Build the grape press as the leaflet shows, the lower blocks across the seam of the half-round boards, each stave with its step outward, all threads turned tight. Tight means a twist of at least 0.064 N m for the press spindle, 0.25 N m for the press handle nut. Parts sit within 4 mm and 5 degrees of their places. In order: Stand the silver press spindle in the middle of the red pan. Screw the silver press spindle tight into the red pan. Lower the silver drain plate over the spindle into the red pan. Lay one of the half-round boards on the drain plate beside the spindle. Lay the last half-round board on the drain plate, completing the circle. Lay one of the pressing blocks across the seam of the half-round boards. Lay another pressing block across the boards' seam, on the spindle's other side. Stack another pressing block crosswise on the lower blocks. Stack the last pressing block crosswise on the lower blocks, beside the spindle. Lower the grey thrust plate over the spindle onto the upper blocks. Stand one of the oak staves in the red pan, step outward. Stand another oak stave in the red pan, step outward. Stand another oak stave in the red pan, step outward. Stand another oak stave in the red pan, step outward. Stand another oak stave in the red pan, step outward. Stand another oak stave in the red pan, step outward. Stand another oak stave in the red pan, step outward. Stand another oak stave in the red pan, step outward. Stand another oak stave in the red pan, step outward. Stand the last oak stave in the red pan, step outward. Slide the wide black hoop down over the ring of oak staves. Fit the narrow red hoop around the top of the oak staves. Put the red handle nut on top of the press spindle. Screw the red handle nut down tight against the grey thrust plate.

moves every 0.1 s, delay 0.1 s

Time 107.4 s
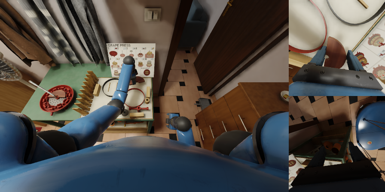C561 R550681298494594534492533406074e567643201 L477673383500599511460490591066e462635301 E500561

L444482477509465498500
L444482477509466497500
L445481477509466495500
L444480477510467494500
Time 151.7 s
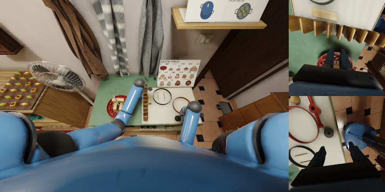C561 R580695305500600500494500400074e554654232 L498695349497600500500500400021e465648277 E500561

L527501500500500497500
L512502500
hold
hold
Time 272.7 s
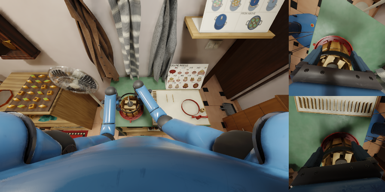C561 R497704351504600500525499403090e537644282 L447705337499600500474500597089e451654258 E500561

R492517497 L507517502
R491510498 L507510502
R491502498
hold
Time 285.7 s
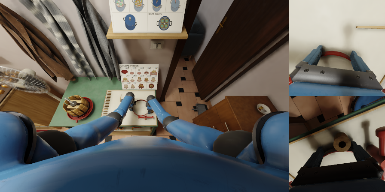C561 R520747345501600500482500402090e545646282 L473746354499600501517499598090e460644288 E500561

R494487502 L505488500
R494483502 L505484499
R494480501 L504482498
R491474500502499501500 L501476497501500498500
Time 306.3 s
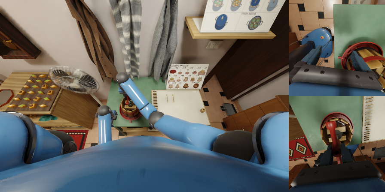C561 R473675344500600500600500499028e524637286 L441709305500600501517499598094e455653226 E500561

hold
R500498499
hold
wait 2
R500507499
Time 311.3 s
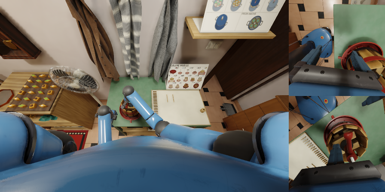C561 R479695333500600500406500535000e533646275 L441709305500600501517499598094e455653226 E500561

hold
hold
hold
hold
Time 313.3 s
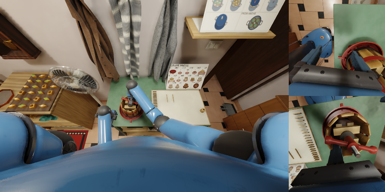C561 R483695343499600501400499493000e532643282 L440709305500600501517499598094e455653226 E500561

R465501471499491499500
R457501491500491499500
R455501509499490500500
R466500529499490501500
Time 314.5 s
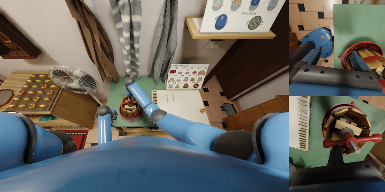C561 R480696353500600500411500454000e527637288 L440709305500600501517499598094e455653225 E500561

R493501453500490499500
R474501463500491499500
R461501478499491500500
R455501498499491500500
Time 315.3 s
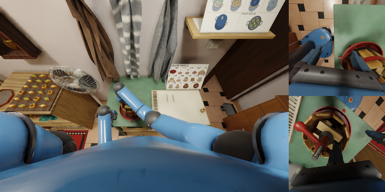C561 R462697344500600500430500429000e519635286 L441709305500600501517499598094e455653226 E500561

R529499535501491500500
R542499519501491501500
R546501498500491501500
R539501477500491500500
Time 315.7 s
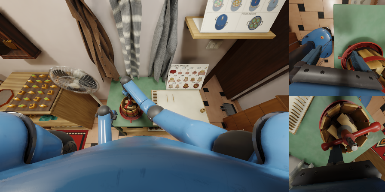C561 R475697355500600500440500420000e522631293 L441709305500600501517499598094e455652226 E500561

R527501462500490499500
R506501455500490499500
R486501455500491499500
R469501467500491499500
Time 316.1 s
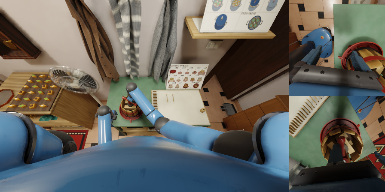C561 R482697340500600501452501412000e532644279 L440709305500600501517499598094e455653226 E500561

R458501483499491500500
R456500506499491500500
R461500525500491500500
R478500538500491501500
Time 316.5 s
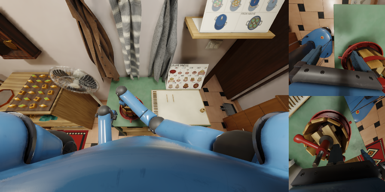C561 R465698337501600500465500406000e524640280 L440709305500600501517499598094e455653226 E500561

R497500545500491501500
R518499541500491501500
R535499530500490501500
R544501510501490500500
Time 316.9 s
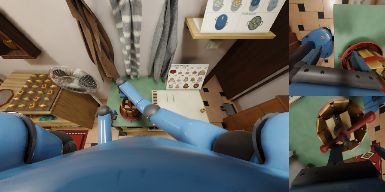C561 R467698354500600499479499402000e518629293 L441709305500600501517499598094e456653226 E500561

R545500491501491500500
R535501471500492500500
R520501458500492500500
R499501454500495499500
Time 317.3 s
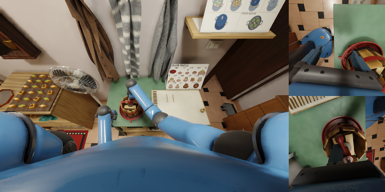C561 R483698348499600500493500400000e529640285 L440709305500600501517499598094e455653226 E500561

R480502457
R464501473
R457501490
R462500503
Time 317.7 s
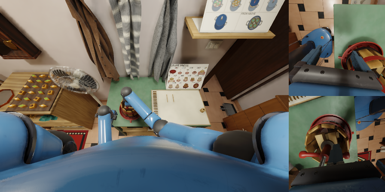C561 R475699334500600500495501400000e530644276 L440709305500600501517499598094e455653226 E500561

R475500510
R488499508
hold
hold
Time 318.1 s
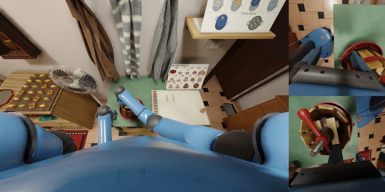C561 R464699336501600500495500400000e522638281 L441709305500600501517499598094e455652226 E500561

hold
R500500500
R499494501
R499483501
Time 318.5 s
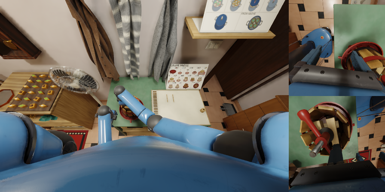C561 R463698337500600500495500400000e521638282 L440709305500600501517499598094e455653226 E500561

R502480502500502500540
R506487504500505500540
R510495507500506500540
R513499511500503500540
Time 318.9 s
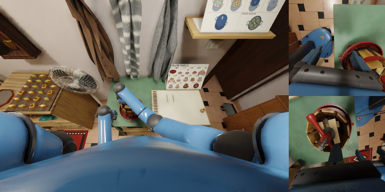C561 R465692338500600500491500400000e522638282 L441709305500600501517499598094e455653226 E500561

R516501514500501500540
R516502514500500500540
R519507515500501499535
R515514510
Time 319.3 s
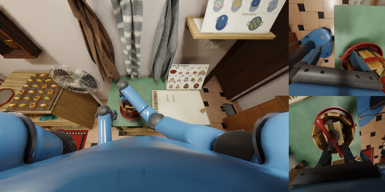C561 R472692344501600501489501401044e526638285 L442709306501600501517499598094e457653227 E500561

R506515504
R501512500
R498507498500500500460
R497502497500500500460
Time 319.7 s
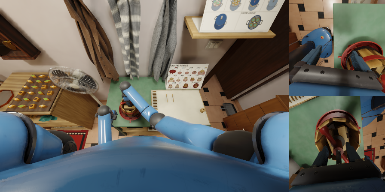C561 R472698344500600500489500401056e524638284 L440709305500600501517499598094e454653225 E500561

R498500499501500500460
hold
hold
R501499501499500500473
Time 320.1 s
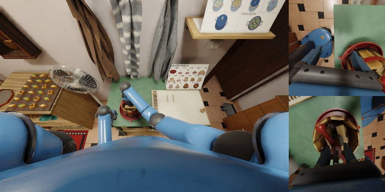C561 R473699344500600500489500401034e526639284 L441709305500600501517499598094e456653226 E500561

hold
R500499499500500500500
R501499500500509500500
R501500500500524500500
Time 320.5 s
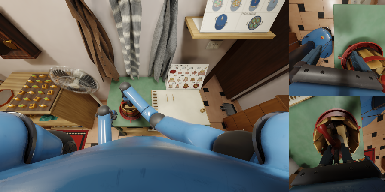C561 R472699344500600500487500401029e525639284 L441709305500600501517499598094e455653226 E500561

R501500500500536500500
R501500500500543500500
R500500499500545500500
R500500499500546500500
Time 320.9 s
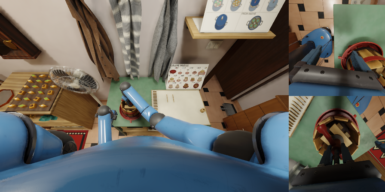C561 R472699344500600500435500424029e525639284 L441709305500600501517499598094e455653226 E500561

R500500499500546500500
R500500499500547500500
R500500498500545500500
R499500498500540500500
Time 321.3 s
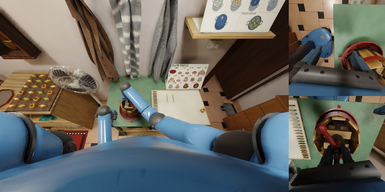C561 R472699345500600501401500485029e525638284 L440709305500600501517499598094e455653226 E500561

R499500498500529500500
R499499498500513500500
R498499498500503500500
hold
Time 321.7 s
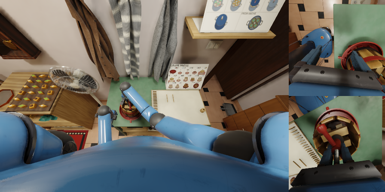C561 R472699344500600501402500520029e525639284 L440709305500600501517499598094e455653226 E500561

hold
R498499498500507500500
R498499498500515500500
R498500498500517501500
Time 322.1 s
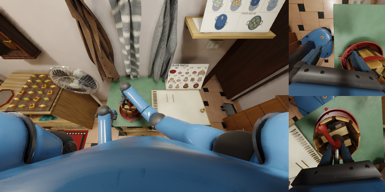C561 R472699344500600501404500528029e525639284 L440709305500600501517499598094e455653226 E500561

R498500498500517501500
R498500498500518500500
R498500498500518500500
R498500498500517501500
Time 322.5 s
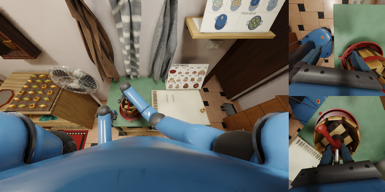C561 R473699345500600501416500554029e525639284 L440709305500600501517499598094e455653226 E500561

R497500499500518501500
R497500499500518500500
R497500499500517500500
R497500499500513501500
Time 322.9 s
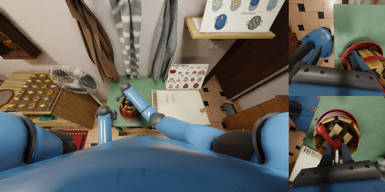C561 R473699345500600501430500572029e525639284 L440709305500600501517499598094e455653226 E500561

R497500499500509501500
R499500500500496500500
hold
hold
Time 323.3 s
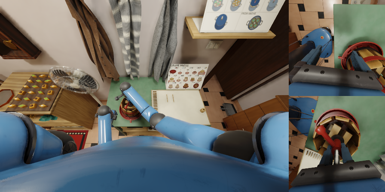C561 R473699344500600501436500577029e525639284 L440709305500600501517499598094e455653226 E500561

hold
hold
R499500500500504500500
R499500500500510500500
R499500500500514500500
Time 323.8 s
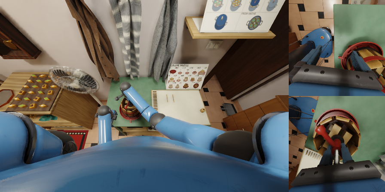C561 R473699344500600501438500578029e525639284 L440709305500600501517499598094e455653226 E500561

R499500500500515500500
R499500500500515500500
R499500500500513500500
R499500500500508500500
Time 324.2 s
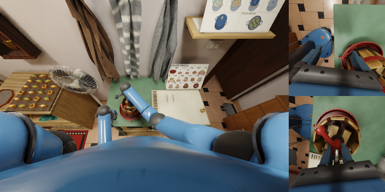C561 R473699344501600501454500589029e525639284 L440709305500600501517499598094e455653226 E500561

hold
hold
R499500501500503500519
hold
hold
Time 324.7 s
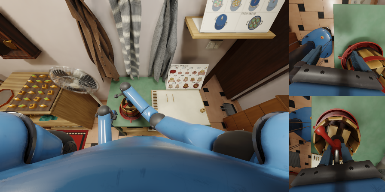C561 R473699344501600501459500591029e525639284 L440709305500600501517499598094e455653226 E500561

hold
hold
hold
R501498499
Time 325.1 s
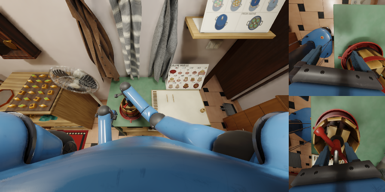C561 R473699345501600501460500592048e525639284 L441709305500600501517499598094e455653226 E500561

R501489499
R503481501
R515482506
R529487512
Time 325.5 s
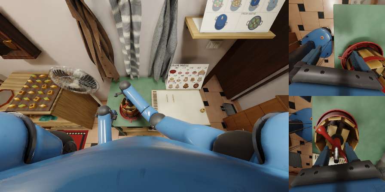C561 R473696345501600501461500592048e525639284 L441709305500600501517499598094e455653226 E500561

R538489517
R542491519
R545497519
R545502519
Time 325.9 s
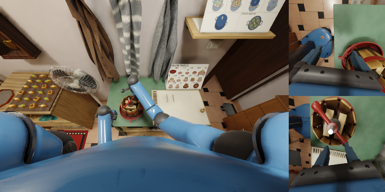C561 R489689351500600501461500592048e533641285 L441709305500600501517499598094e455653226 E500561

R535504515
R522503509
R510501504
R503500501
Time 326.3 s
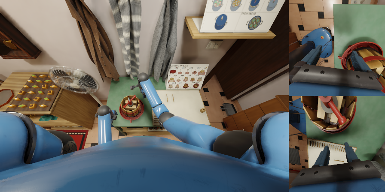C561 R504691358500600500461500592048e539642287 L440709305500600501517499598094e455653226 E500561

hold
hold
hold
hold
